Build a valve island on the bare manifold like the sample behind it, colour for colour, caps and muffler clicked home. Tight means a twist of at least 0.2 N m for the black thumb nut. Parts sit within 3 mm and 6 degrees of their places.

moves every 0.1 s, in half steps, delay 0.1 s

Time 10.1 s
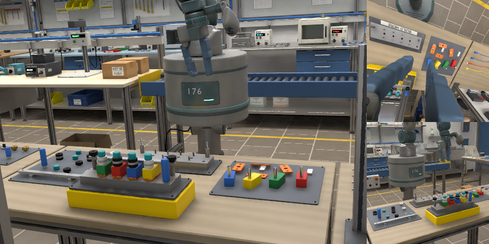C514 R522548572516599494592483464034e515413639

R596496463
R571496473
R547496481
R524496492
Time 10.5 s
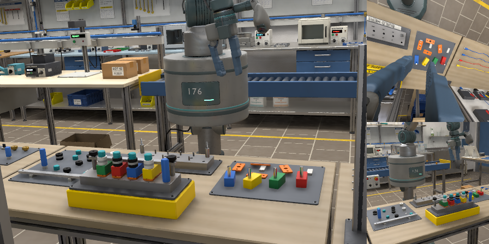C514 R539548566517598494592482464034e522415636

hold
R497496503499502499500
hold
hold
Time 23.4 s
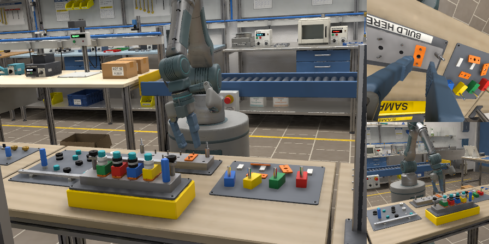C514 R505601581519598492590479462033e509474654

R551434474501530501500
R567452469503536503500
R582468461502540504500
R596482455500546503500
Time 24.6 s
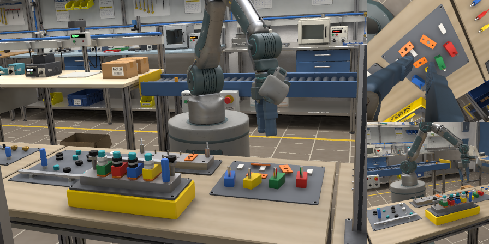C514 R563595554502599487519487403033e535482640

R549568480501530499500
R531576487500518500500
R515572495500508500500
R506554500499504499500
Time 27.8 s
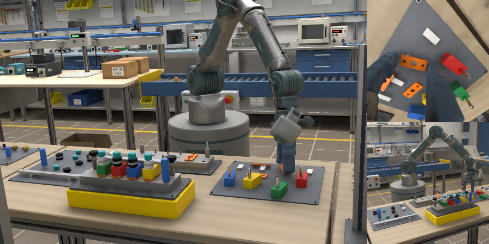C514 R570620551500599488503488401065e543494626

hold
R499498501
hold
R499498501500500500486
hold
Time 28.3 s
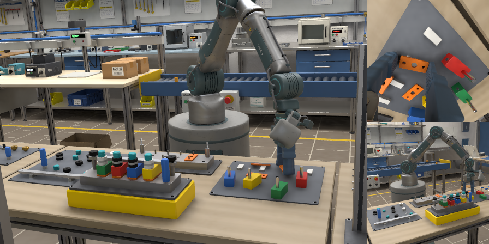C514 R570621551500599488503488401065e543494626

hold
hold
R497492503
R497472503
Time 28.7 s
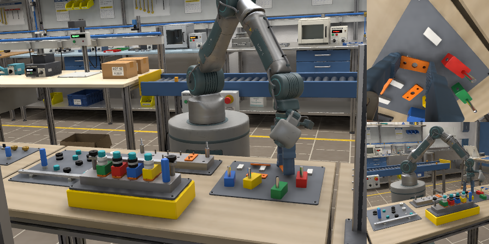C514 R570621551500599488503488401059e543494626

R493446505499500499490
R478424509500502500500
R460416517500504500500
R436430525500508500500
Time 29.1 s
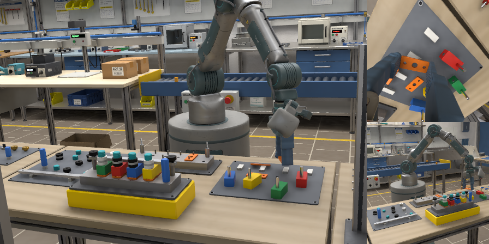C514 R567609552500599488502488401059e539487633

R418450533500512500500
R396470540501514501500
R382484546501516501500
R375492551501516501500
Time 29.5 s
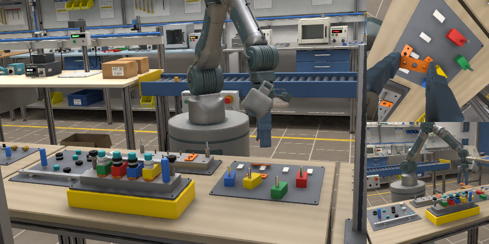C514 R548600559500599487493487401059e528479643

R375492551501516501500
R373492549501516501500
R373492549501518501500
R373492549500518503500
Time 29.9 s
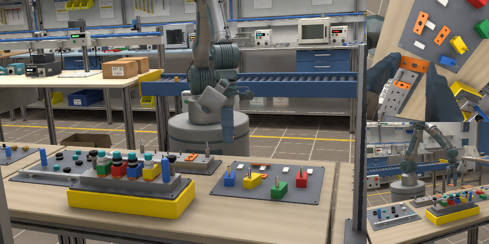C514 R522599569499599488481488403059e518475652

R373494549500516503500
R382502546501514501500
R396514540501514501500
R422540532500510503500
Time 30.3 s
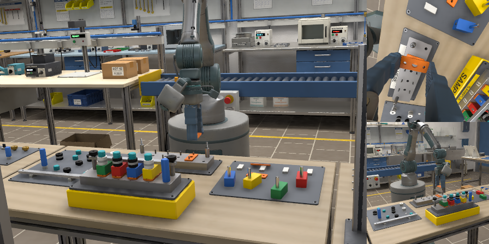C514 R496599579498599488470488405059e510473657

R448560521500506503500
R474560511
R490544505
R499522504
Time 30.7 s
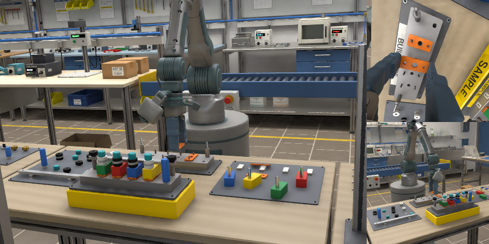C514 R486611583497599489466488407059e506476650

hold
hold
hold
hold
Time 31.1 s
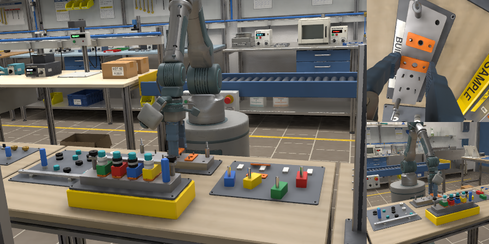C514 R486612583496599489466488407059e506476650

hold
R503498500
hold
hold
R501498501
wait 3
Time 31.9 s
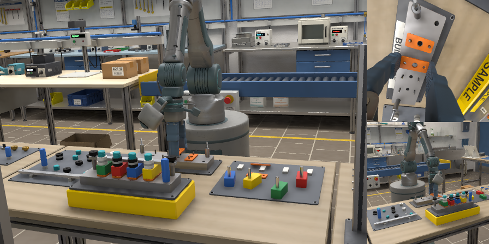C514 R486612583496599489466488407059e506476649

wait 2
R500500503
R499500504499502501500
R499502504
R500504503
R501508501
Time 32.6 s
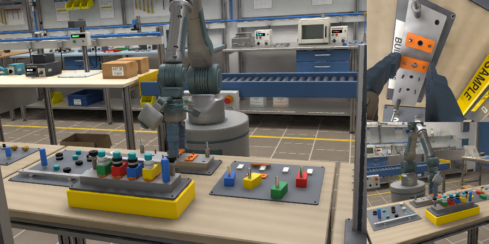C514 R486613583496599488466487407059e506476649

R501510501
R501510501
R500508500497500500500
hold
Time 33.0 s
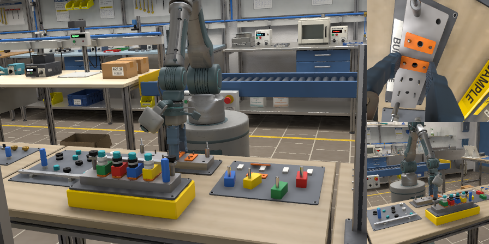C514 R486616583496599488466487407059e505477647

hold
R500500503499500501510
R500500503499500501507
hold
hold
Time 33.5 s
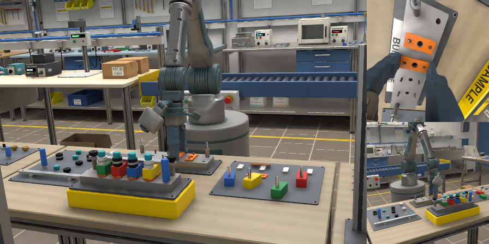C514 R486616583495599488466487407069e505477647

R500492500
R501472499
R504450496500498500500
R515428492500492500500
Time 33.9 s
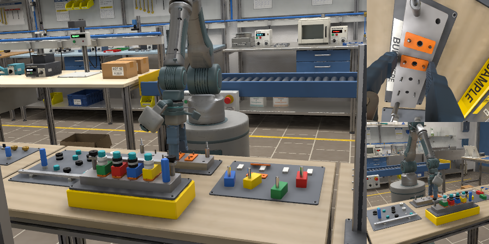C514 R486613582495599487466487407066e506476651

R529420486500484500500
R549430480500470500500
R568448470501456499500
R589472459501444499500
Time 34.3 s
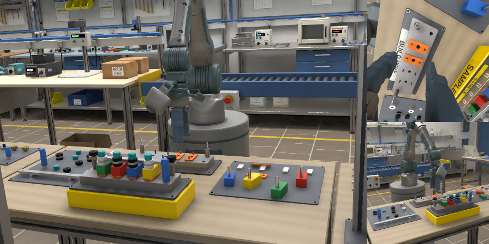C514 R494598579497599487482487403066e511472658

R605488450501438499500
R615500448501434499500
R618504448501432499500
R618504448500432497500
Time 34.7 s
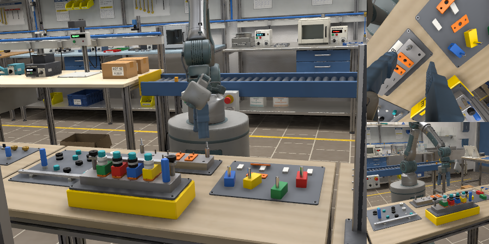C514 R516596568503599489528489405066e517475650

R615506448500432497500
R611510450500434497500
R604520455501438499500
R589536462500444500500
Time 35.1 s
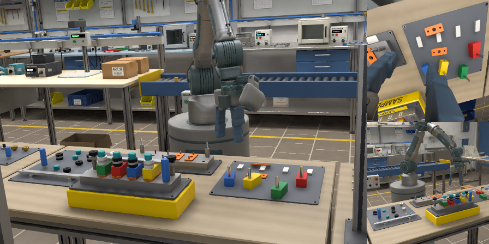C514 R541597557507599493570490429066e526481639

R569554469499452499500
R546568480500466497500
R526572489500482497500
R511560497
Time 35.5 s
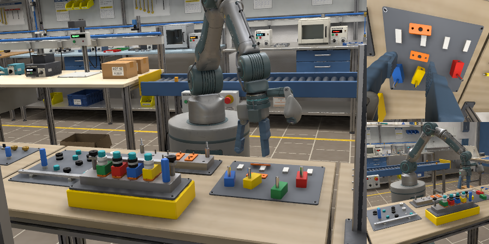C514 R554610551509600496588490454066e532490628

R503540500
R499518501499500499500
hold
hold
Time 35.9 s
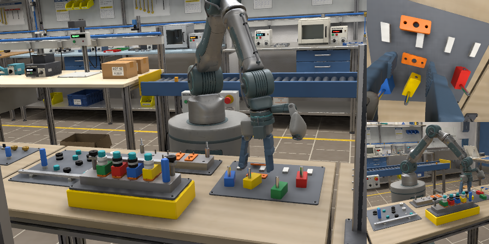C514 R555618551509599496589490455066e533492625

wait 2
R497498503
hold
R497496503
R497496503
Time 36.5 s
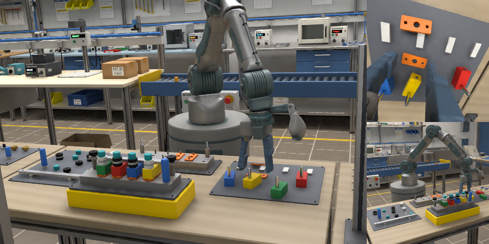C514 R555617551510599496589490455066e532492625

hold
hold
R499498501500500500497
hold
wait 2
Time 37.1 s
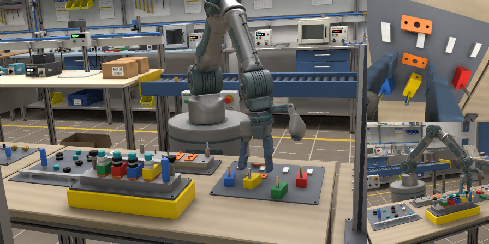C514 R555618551509599496589490455063e532492625

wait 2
R499508501
R497518503
R499522504
R497514503
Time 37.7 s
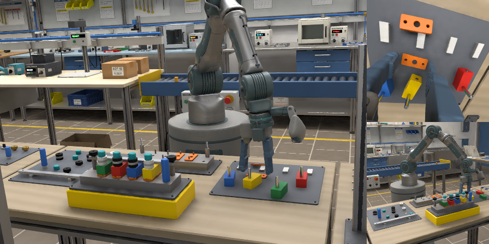C514 R555621551509599496589490455063e533494623

R490506507
R479500511
R468496517
R461496521
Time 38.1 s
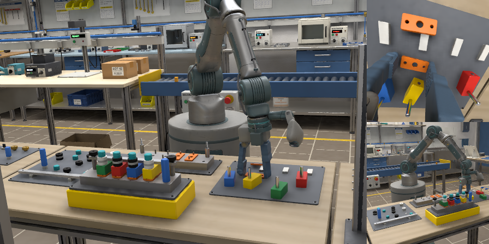C514 R552622552509599496589490455063e531493624

R459496524
R457498523
R457498523
R457498523
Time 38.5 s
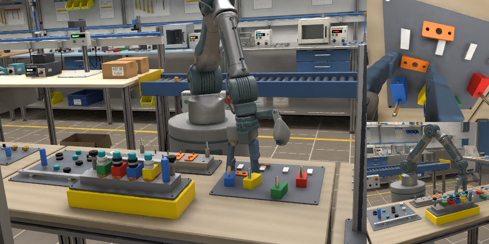C514 R543622557510599496589489455063e527490626

R465498520
R475498515499500499500
R488498510497500494500
R494498503495500490500
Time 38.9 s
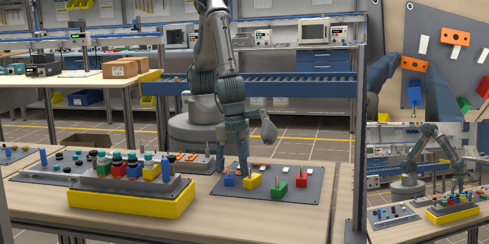C514 R537622560511599495589488455063e523488628

R499498501495500493500
hold
hold
hold
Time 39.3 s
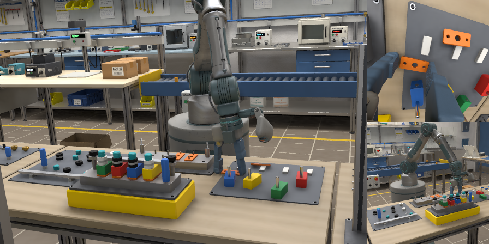C514 R537622560515599492588484455063e522488629

R499498501500500500488
hold
hold
hold
R499492501
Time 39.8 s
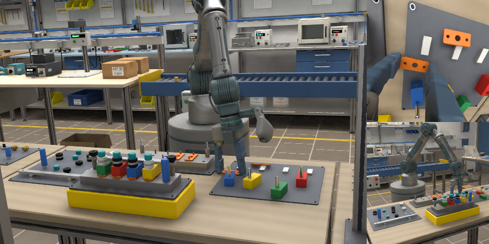C514 R537623560514599493588484455059e522488628

R497474503
R494450503500502500500
R485424508500510500490
R472410512500520500500
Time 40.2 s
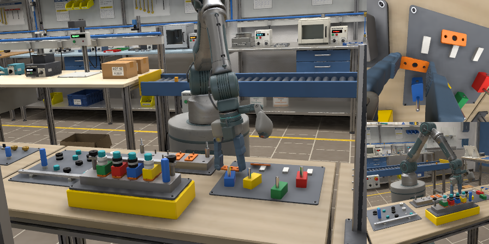C514 R536616561514599492587484454058e521484635

R454416520500536500500
R440432527500550500500
R422452534500558500500
R408468541500562500500
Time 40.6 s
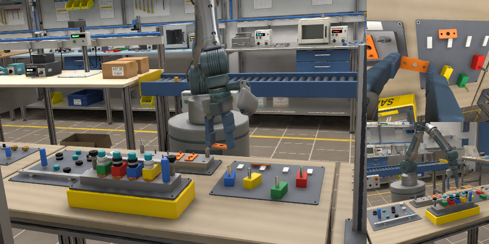C514 R525599565512599488570483431058e517476649

R393484548501570501500
R382494552501576501500
R379500555501578501500
R380502553502576504500
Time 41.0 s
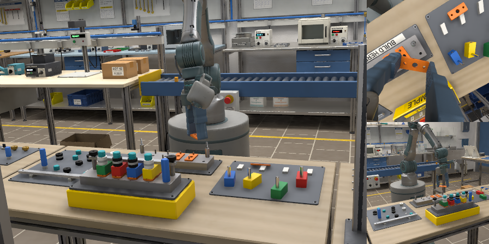C514 R502597575506598484525483405058e511472659

R389510550502572504500
R401522545502566504500
R426546536501550501500
R451562523501532501500
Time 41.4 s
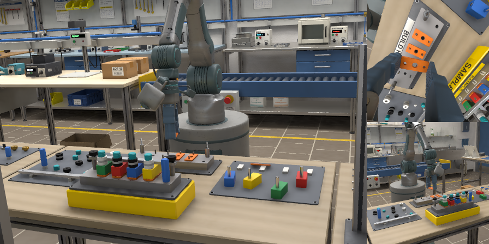C514 R480600585497599484475483405058e505473659

R475560512500514503500
R492544506500504503500
R502522504
hold
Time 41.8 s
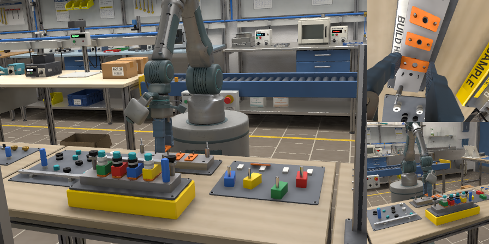C514 R475612587495599485466484407058e502475653

R501498501
hold
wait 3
R503498500
hold
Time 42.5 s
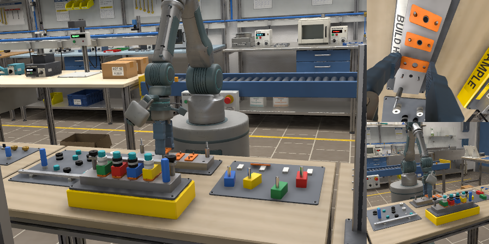C514 R475612587495599485466484407058e502475653

hold
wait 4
R502498504
R502498504496500502500
R502502504
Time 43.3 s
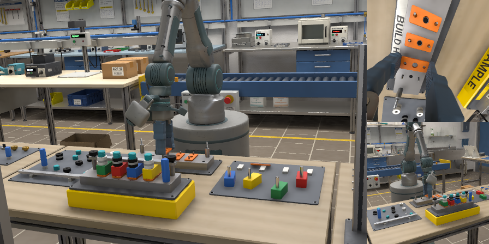C514 R475612587494598484466483408058e502475653

R503506503
R501510501
R501510501
R501508501
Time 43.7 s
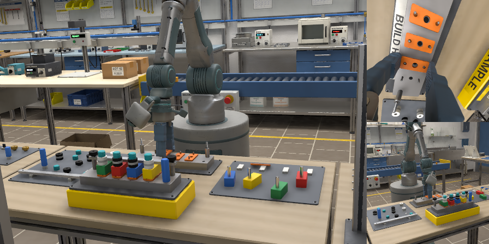C514 R475614587494598483466482408058e502476652

R501506501
hold
hold
R501500501499500501510
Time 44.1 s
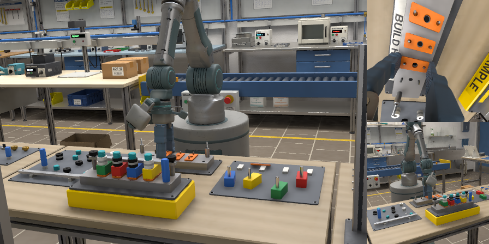C514 R475615587494598484466483408058e501476651

R501500501499500501507
hold
hold
R500494503
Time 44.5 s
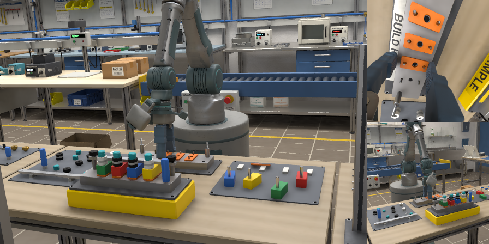C514 R475615587494598483466482408065e501476651

R501474501
R507450498499496499500
R520436496498474496500
R534438496500448494500
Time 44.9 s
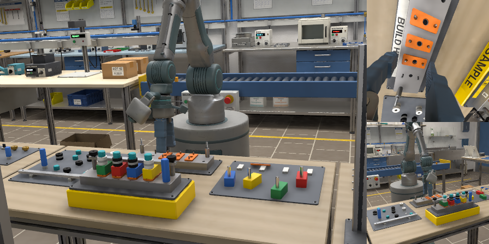C514 R477607586496598482473482405065e504473657

R541454494500428494500
R544470497501420493500
R545482498502418491500
R547488497502418491500
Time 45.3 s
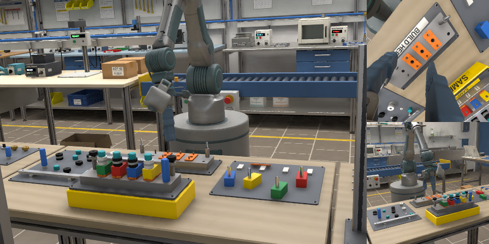C514 R486600585510598485527483405065e506472660

R548494498502416491500
R547496499505416491500
R545498501507418493500
R545498501505418494500
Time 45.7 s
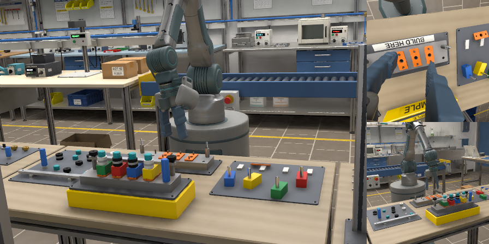C514 R496599585520598499577483438065e506474654

R545498501507418495500
R543496501508418497500
R541498500507418498500
R541498500507418498500
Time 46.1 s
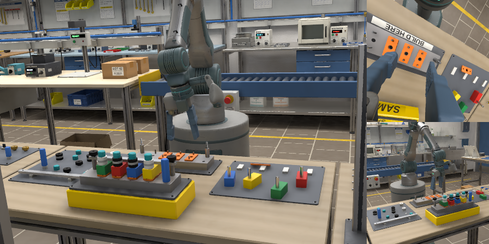C514 R505599585517597516598484493065e509477647

R541498500508418500500
R540498498507418501500
R540498498506418503500
R537496498507420504500
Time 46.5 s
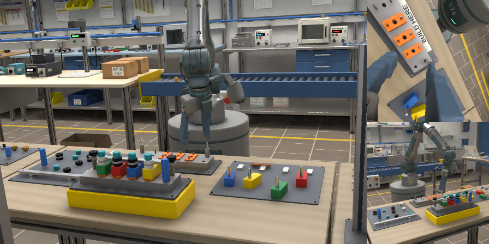C514 R514599584502596527585484551065e516479642

R537496496506420505500
R538498494503418506500
R538498494503418506500
R538498494502418507500
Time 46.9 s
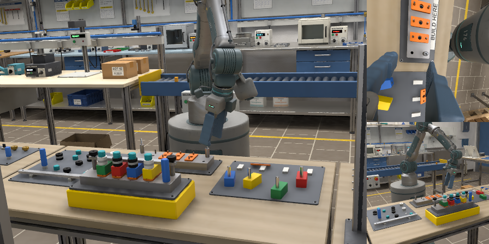C514 R522599583481595525541485590065e524480641

R537498493502418507500
R538496491499420507500
R539498490499420507500
R541500491497418506500
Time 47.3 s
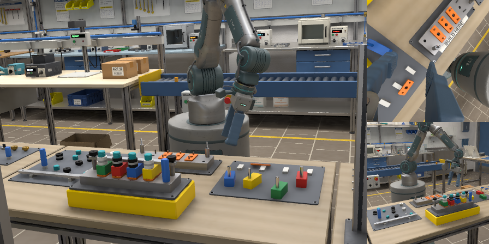C514 R531599580464593508483485597065e532478646

R541506491497418506500
R539510490495418506500
R539516490493418505500
R538524491494420503500
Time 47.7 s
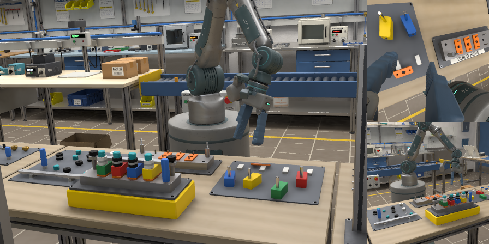C514 R540601578463591481430486570065e535476652

R534542493496432502500
R529558495494446500500
R521556498496468499500
R509542502
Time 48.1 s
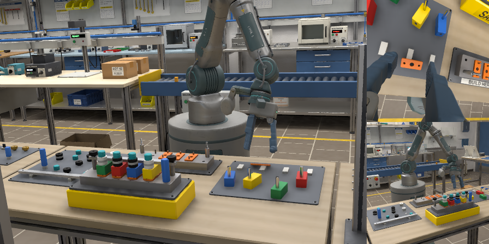C514 R546612576473590465408486537065e538478649

R500522503
hold
hold
hold
hold
